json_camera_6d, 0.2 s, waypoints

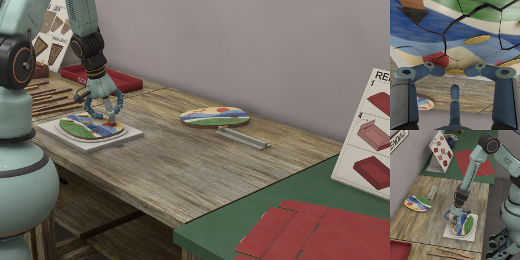R -262 -37 1885, 19 85 50, -35 -41 84, 40, tips 0 -29 132, 24 14 132, -23 13 132. Base. Camera 660, 1 -94 -35
{"arm": {"position": [-0.262, -0.037, 1.885], "rotation": [-0.916, 0.336, -0.220, -0.353, -0.412, 0.840], "gripper": 0.040, "thumb": [0.000, -0.029, 0.132], "index": [0.024, 0.014, 0.132], "middle": [-0.023, 0.013, 0.132]}, "base": [0.000, 0.000, 0.000]}

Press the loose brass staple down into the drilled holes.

{"arm": {"position": [-0.261, -0.045, 1.882], "rotation": [-0.916, 0.337, -0.220, -0.353, -0.412, 0.840], "gripper": 0.040, "thumb": [0.000, -0.028, 0.132], "index": [0.024, 0.014, 0.132], "middle": [-0.025, 0.014, 0.132]}, "base": [0.000, 0.000, 0.000]}
